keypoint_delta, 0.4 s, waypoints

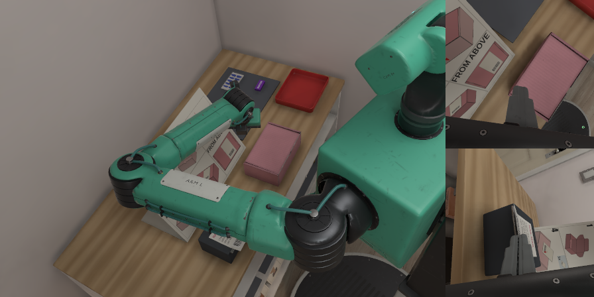R -75 1144 555, -95 24 -20, -27 -95 15, 0. L -70 1014 854, 2 94 35, 100 1 -6, 0. Base. Camera 1232, -11 79 61, 99 14 0

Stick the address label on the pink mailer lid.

R494469504498496500501505498 L500500500 B500500500
